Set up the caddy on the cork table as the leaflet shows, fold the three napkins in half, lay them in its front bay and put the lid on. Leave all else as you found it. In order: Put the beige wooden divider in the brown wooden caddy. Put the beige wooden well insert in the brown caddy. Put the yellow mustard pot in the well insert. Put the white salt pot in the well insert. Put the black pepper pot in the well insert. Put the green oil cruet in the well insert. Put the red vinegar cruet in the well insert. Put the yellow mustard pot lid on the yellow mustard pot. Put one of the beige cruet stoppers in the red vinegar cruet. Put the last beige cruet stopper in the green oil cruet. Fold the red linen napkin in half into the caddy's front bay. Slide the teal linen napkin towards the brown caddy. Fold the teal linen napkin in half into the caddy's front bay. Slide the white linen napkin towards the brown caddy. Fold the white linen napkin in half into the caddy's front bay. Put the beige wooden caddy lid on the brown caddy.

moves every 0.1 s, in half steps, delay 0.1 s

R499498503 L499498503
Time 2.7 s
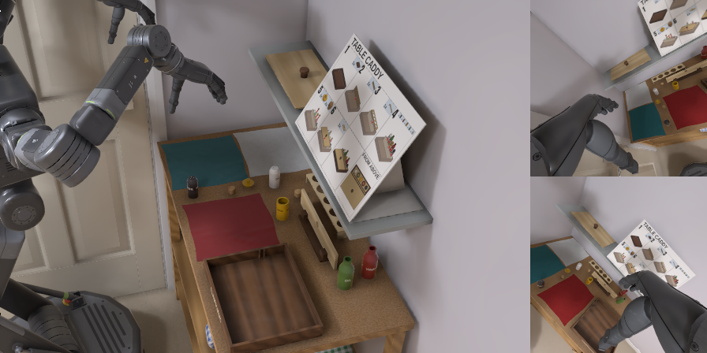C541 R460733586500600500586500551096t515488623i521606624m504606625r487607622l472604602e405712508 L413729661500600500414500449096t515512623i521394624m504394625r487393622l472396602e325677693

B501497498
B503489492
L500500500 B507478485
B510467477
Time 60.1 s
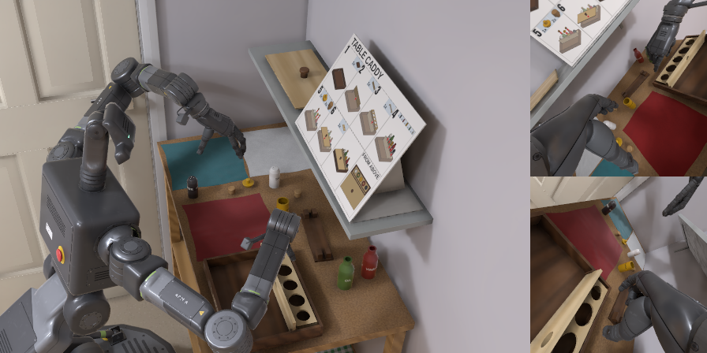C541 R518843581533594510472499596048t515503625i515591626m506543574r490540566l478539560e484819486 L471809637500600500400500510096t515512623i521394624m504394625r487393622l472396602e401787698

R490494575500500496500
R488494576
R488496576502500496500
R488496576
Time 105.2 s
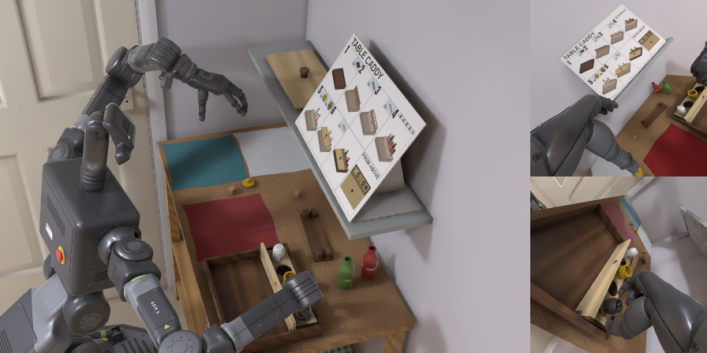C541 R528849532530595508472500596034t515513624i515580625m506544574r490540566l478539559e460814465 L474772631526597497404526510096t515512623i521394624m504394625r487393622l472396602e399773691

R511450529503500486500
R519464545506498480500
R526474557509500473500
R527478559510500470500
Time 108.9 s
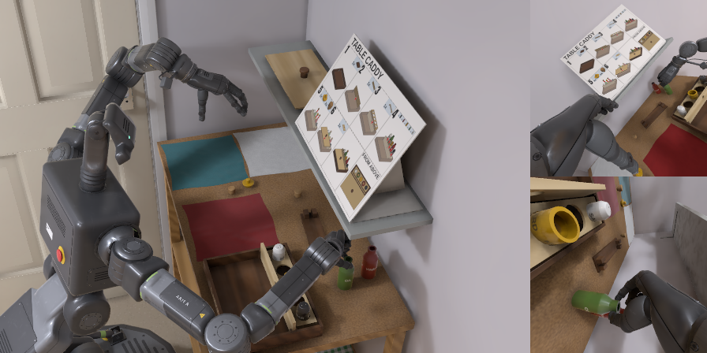C541 R558845566564574518473500596010t515528624i515563625m506544574r490540565l478539559e482822483 L474772631526597497404526510096t515512623i521394624m504394625r487393622l472396602e399773691

Rt502522492i504478491m500500497
Rt502522493m500500497r500500497l501501497
Rt501518494i502482493m500500497r500500497
Rt501512497i501489496m500500497l500500498
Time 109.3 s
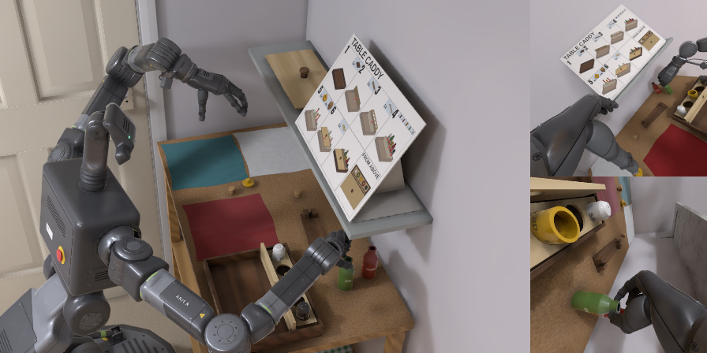C541 R558845566564574518473500596008t515529624i516562625m506544570r490540561l479540555e482822483 L474772631526597497404526510096t515512623i521394624m504394625r487393622l472396602e399773691

Rt501510498i500491498m500500497r500500497l500500498
Rm500500497l500500498
Rm500500497r500501497l500501498
Rm500500497l500501498
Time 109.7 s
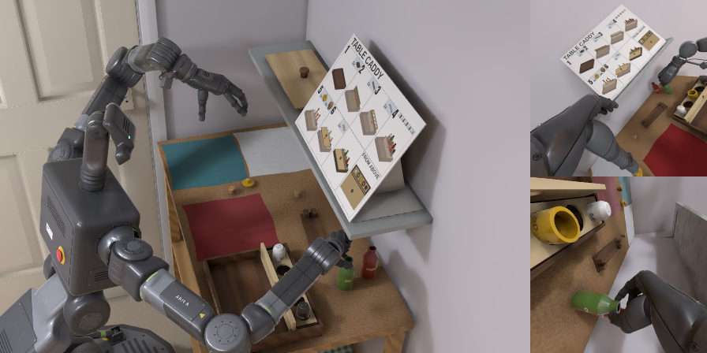C541 R558845566564574518473500596009t515529624i515562626m506544566r491541558l479541553e482822483 L474772631526597497404526510096t515512623i521394624m504394625r487393622l472396602e399773691

hold
Rm500501498r499501499l500501499
hold
hold
Rm500500499r500502499
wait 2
R496486500
R493474500
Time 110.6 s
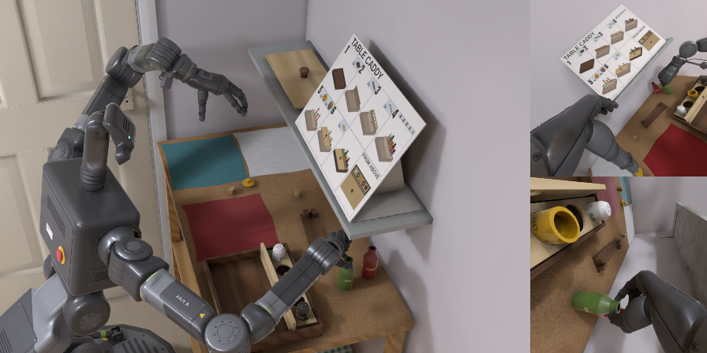C541 R558845566564574518473500596010t515529624i515563626m506545562r490543556l478542551e482822483 L474772631526597497404526510096t515512623i521394624m504394625r487393622l472396602e399773691

R485460502
R473458505502502499500t501510497
R462458512t501511497i502488496
R456464516501500497500t501513496i502486495
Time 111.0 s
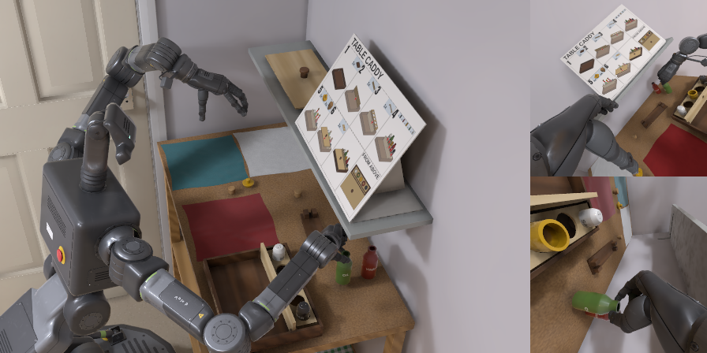C541 R554838567565574518473499596010t516529624i515563626m506545562r490543556l478542551e481820482 L474772631526597497404526510096t515512623i521394624m504394625r487393622l472396602e399773691

R452468518501500497500t501515495i503484494
R451472519t501518494i503483493
R451472519502500499500t501520493i503481493
R451474519t501523492i503479492
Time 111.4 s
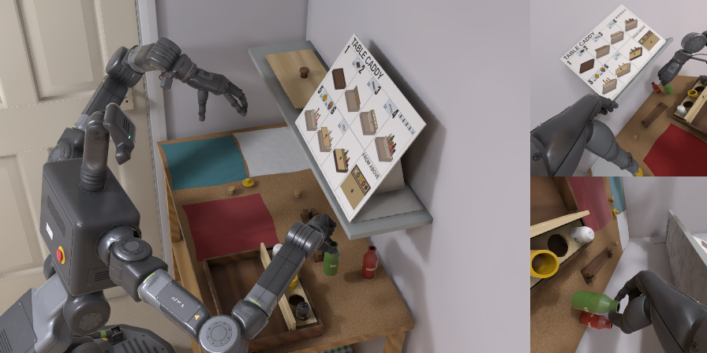C541 R545833570566573519473499596009t516529624i515561625m506545562r490543556l478542551e479819480 L474772631526597497404526510096t515512623i521394624m504394625r487393622l472396602e399773691

R448478516
R445486513t501521493
R443490510
R441492508
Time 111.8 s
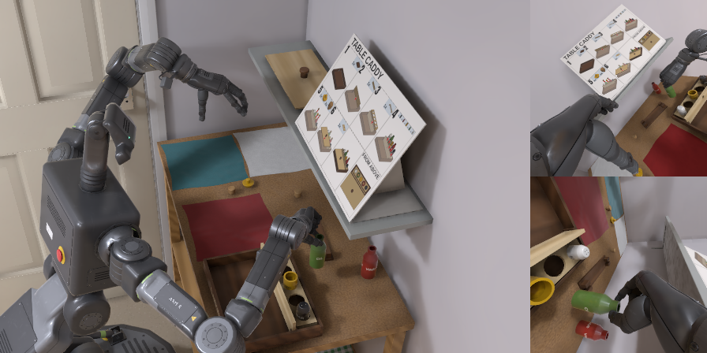C541 R535830573566573519473499596008t516530624i515561625m506545562r490543556l478542551e477818478 L474772631526597497404526510096t515512623i521394624m504394625r487393622l472396602e399773691

R443494503
R442496498
R444498493
R444500490
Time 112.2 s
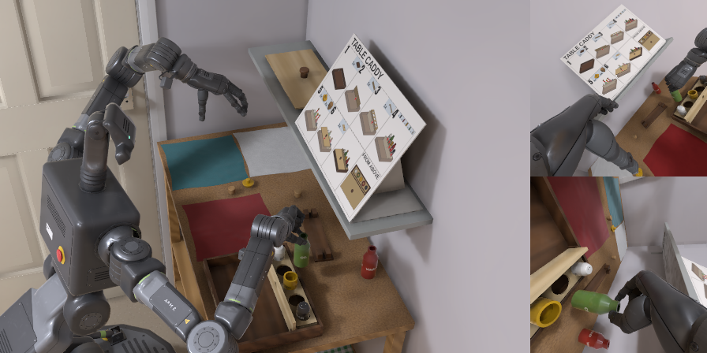C541 R525830572566573519473499596008t516530624i515561625m507545562r490543556l478542551e473817474 L474772631526597497404526510096t515512623i521394624m504394625r487393622l472396602e399773691

R450502488
R458506489
R470508493
R479510497
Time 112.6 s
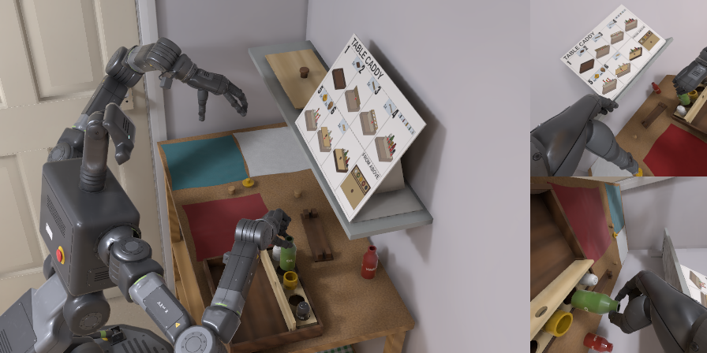C541 R517831570566573519473499596008t516530624i515561625m507545562r490543556l478542551e467816470 L474772631526597497404526510096t515512623i521394624m504394625r487393622l472396602e399773691

R490506499
hold
hold
hold
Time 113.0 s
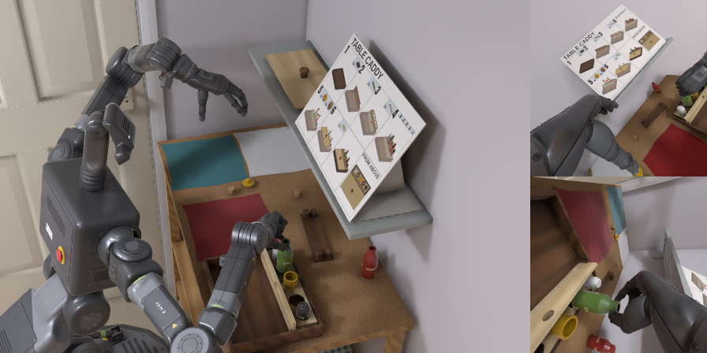C541 R516832570566573519473499596008t516530624i515561625m506545562r490543556l478542551e466816469 L474772631526597497404526510096t515512623i521394624m504394625r487393622l472396602e399773691

hold
R496498500
R497502502499500498500
R498504501
R498504501
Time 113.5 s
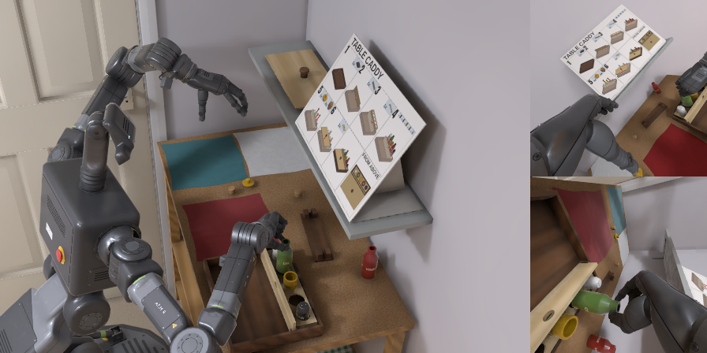C541 R516833570566573519473499596008t516530624i515561625m507545562r490543556l478542551e466816469 L474772631526597497404526510096t515512623i521394624m504394625r487393622l472396602e399773691

R497504499
R496506500
R496508500
R497510502
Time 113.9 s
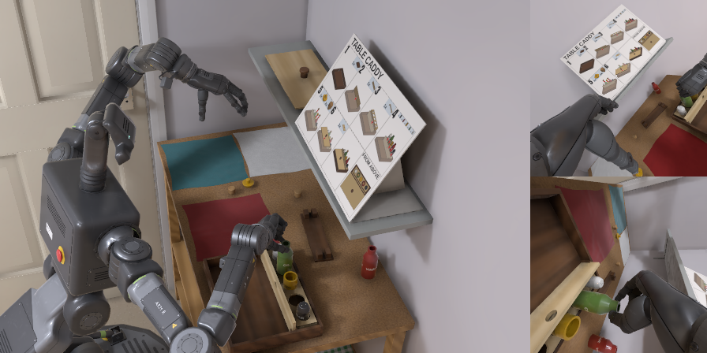C541 R516835570566573519473499596008t516530624i515561625m507545562r490543556l478542551e465816468 L474772631526597497404526510096t515512623i521394624m504394625r487393622l472396602e399773691

R498510501
R498510501
R497510499
R497510499
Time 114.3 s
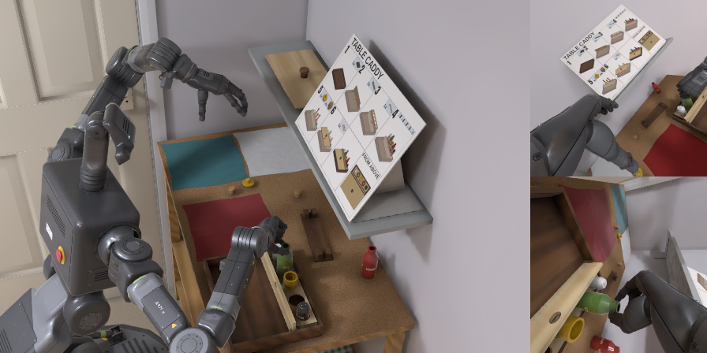C541 R516837570566573519473500596008t516530624i515561625m507545562r490543556l478542551e465816468 L474772631526597497404526510096t515512623i521394624m504394625r487393622l472396602e399773691

R497508499
R497508502
R497508502
R497510502
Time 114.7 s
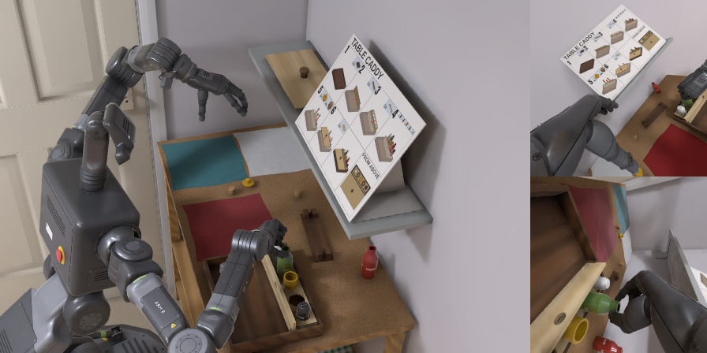C541 R516840570566573519473499596008t516530624i515561625m507545562r490543556l478542551e464816468 L474772631526597497404526510096t515512623i521394624m504394625r487393622l472396602e399773691

R497508499
R497506499
R497504499
R497504502
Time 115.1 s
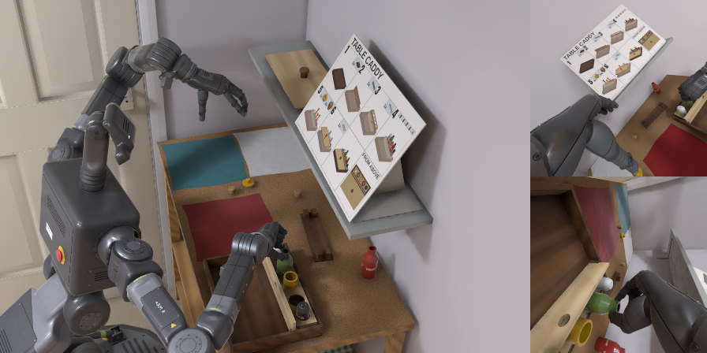C541 R516842570566573519473499596008t516530624i515561625m507545562r490543556l478542551e464816467 L474772631526597497404526510096t515512623i521394624m504394625r487393622l472396602e399773691

R497504502
R497502502
R497502499
R497502499
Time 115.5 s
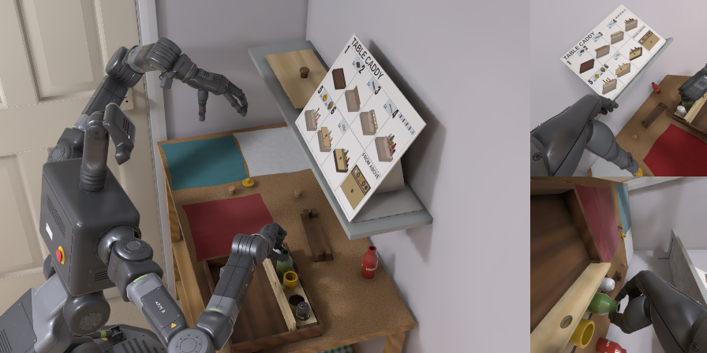C541 R516843570566573519473500596008t515530624i515561625m506545562r490543556l478542551e464816467 L474772631526597497404526510096t515512623i521394624m504394625r487393622l472396602e399773691

R498496501
R498496501
hold
hold
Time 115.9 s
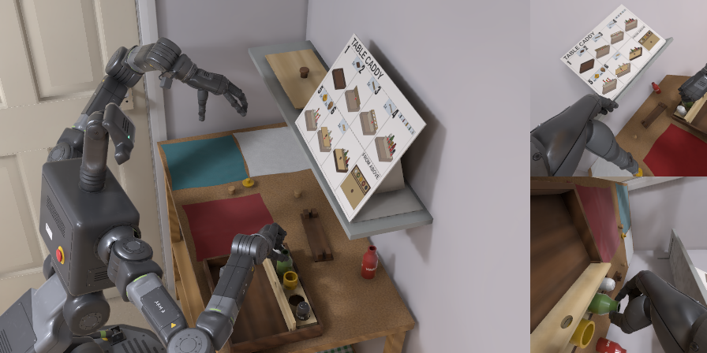C541 R516843570566573519473500596008t515530624i515561625m506545562r490543556l478542551e464816467 L474772631526597497404526510096t515512623i521394624m504394625r487393622l472396602e399773691

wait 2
Rt501519494i503481493
Rt500509498i501491498
Rt500499500i500501500
hold
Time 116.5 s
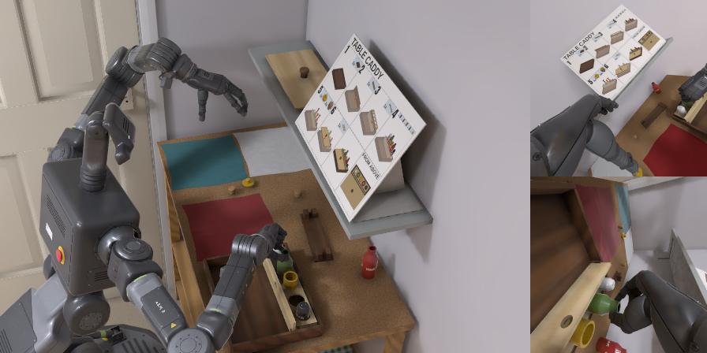C541 R516843570566573519473500596009t515529624i515562625m507545562r490543556l478542551e464816467 L474772631526597497404526510096t515512623i521394624m504394625r487393622l472396602e399773691

Rt501499500i500501500
Rt500499500i500502500
Rt500497500i500504500
Rt500490500i500510500m500499505r500498503l501498502
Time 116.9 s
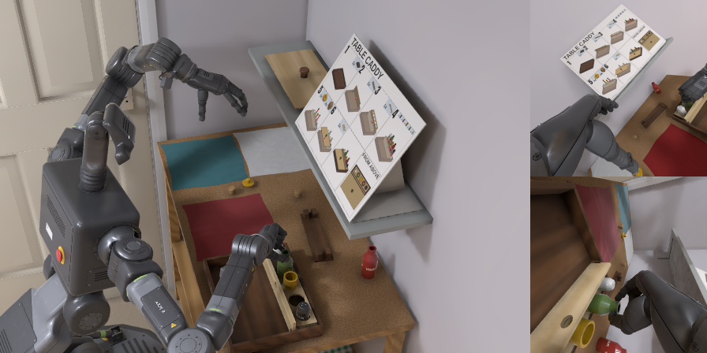C541 R516843570566573519473500596013t515527624i515564626m506545562r490543556l478542551e464816467 L474772631526597497404526510096t515512623i521394624m504394625r487393622l472396602e399773691

Rt501488500i500512500m500499506r500499503l500499503
Rt501492500m500500507r500498506l501498506
Rt500497500m500500506r500499504
Rm500500505l500500503
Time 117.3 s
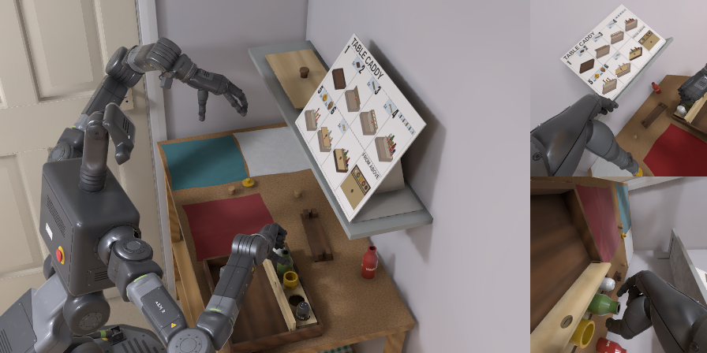C541 R516843570566573519473500596029t515516624i515577626m506544570r490541562l479539557e464816467 L474772631526597497404526510096t515512623i521394624m504394625r487393622l472396602e399773691

Ri500501500m500499504r500500502l500500502
Rr500500502l500500502
Rr500500502
Rr500500502
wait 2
R494482499r500499501
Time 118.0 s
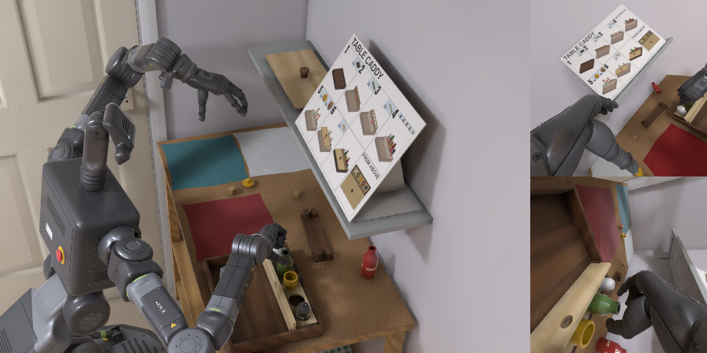C541 R516843570566573519473500596029t515516624i515578625m506543574r490541565l479540559e464816467 L474772631526597497404526510096t515512623i521394624m504394625r487393622l472396602e399773691

R494466499
R502452499501500497500
R515450502
R540462504501498494500
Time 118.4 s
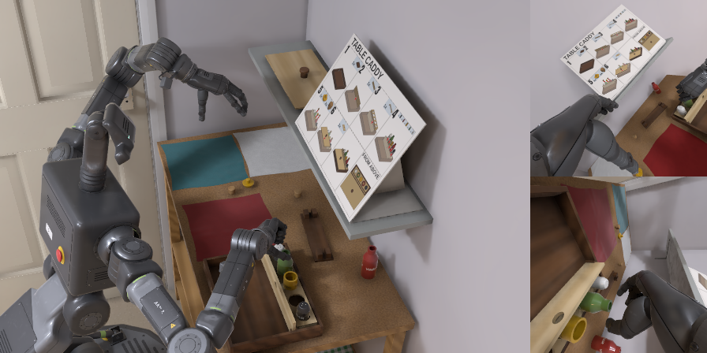C541 R517836570567572519473499596029t515516624i515578625m506543574r490540566l479540559e465816468 L474772631526597497404526510096t515512623i521394624m504394625r487393622l472396602e399773691

R560478505502498492500
R571490505503500489500
R573492504503500489500
R573498504
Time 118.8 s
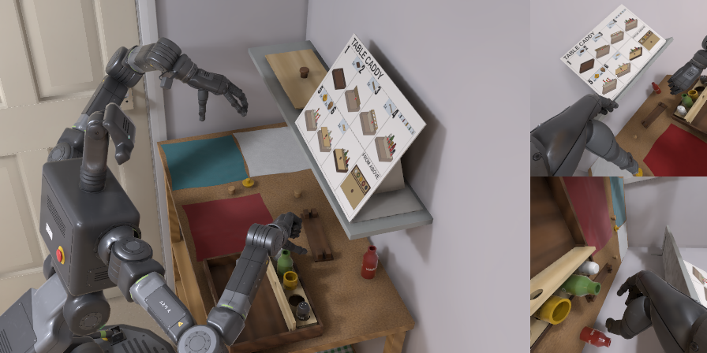C541 R530833571571568521473500596029t515516624i515578625m506543574r490540566l479540559e471817472 L474772631526597497404526510096t515512623i521394624m504394625r487393622l472396602e399773691

R572506507501500494500
R572512507
R572514507500500496500
R572514507
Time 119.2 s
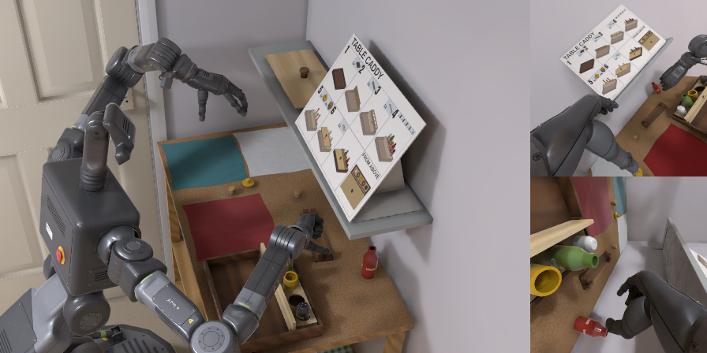C541 R543834572572566521472499596029t515516624i515578625m506543574r490540566l479540559e475819476 L474772631526597497404526510096t515512623i521394624m504394625r487393622l472396602e399773691

R572514507501500497500
R572512507501500497500e530512533
R572512507e533506538
R571514508501500497500e533510541
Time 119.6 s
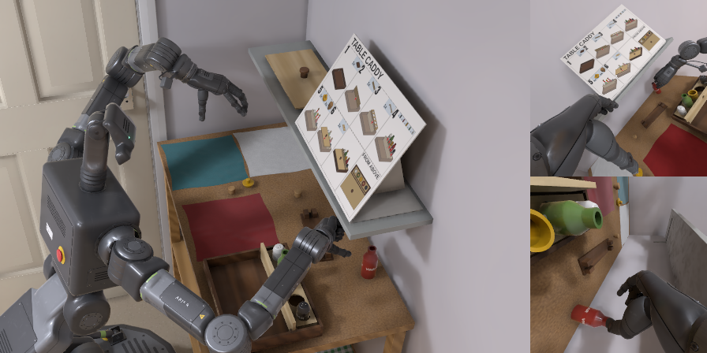C541 R559838573573565521472500596029t515516624i515578625m506543574r490540566l479540559e483822485 L474772631526597497404526510096t515512623i521394624m504394625r487393622l472396602e399773691

R567520510
R561524514501502497500
R552524515
R538520512
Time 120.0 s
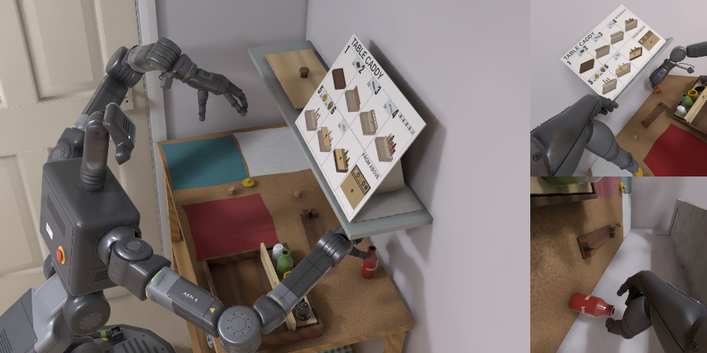C541 R572843576573565521472500596029t515516624i515578625m506543574r490540566l479540559e489826493 L474772631526597497404526510096t515512623i521394624m504394625r487393622l472396602e399773691

R526512508
R512504504
hold
hold
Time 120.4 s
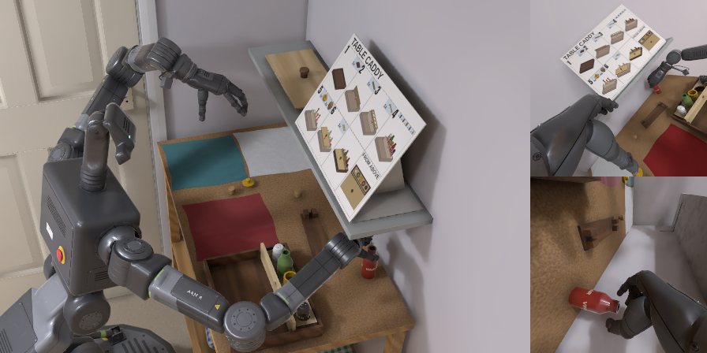C541 R576845577574564521473500596029t515516624i515578625m506543574r490540566l479540559e491827496 L474772631526597497404526510096t515512623i521394624m504394625r487393622l472396602e399773691

hold
Rt500505500i500495500
hold
Rt500505500i500495500
Rt500504500i500495500
Rt500504500i500495500
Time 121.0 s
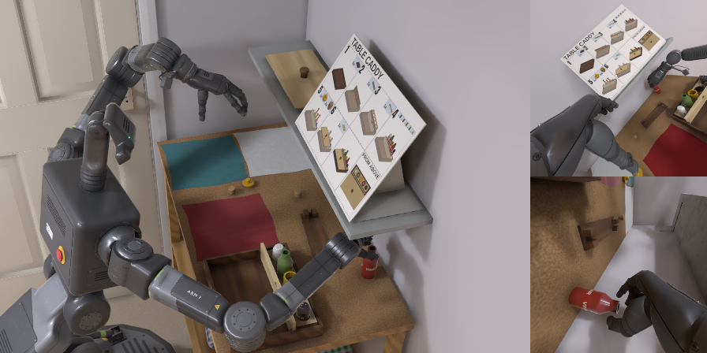C541 R576845577574564521473500596022t515521624i515573626m507543574r490540566l479540559e491827496 L474772631526597497404526510096t515512623i521394624m504394625r487393622l472396602e399773691

Rt500504500i500495500
Rt500504500i500495500
Rt500504500i500494500
Rt500504500i500494500
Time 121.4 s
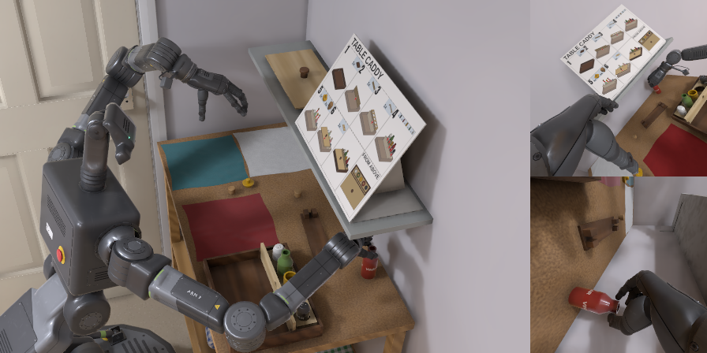C541 R576845577574564521473500596015t515525624i515567626m507543574r490540566l479540559e491827496 L474772631526597497404526510096t515512623i521394624m504394625r487393622l472396602e399773691

Rt500505500i500494500
Rt500505500i501494500
Rt500504499i501495499
Rt501513496i502487495m500500498r500501498l500500498
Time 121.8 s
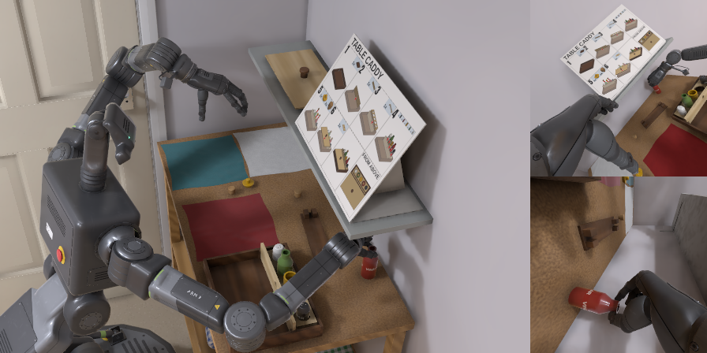C541 R576845577574564521473500596009t515528625i516562626m507543574r490540566l479540559e491827496 L474772631526597497404526510096t515512623i521394624m504394625r487393622l472396602e399773691

R498498501t502521493i504479491m500500497r500500497
Rt502523492i504478491m500500497r500500497l501500497
Rt502524492i503478491m500500497r500500497
Rm500500497r500500497l501501498
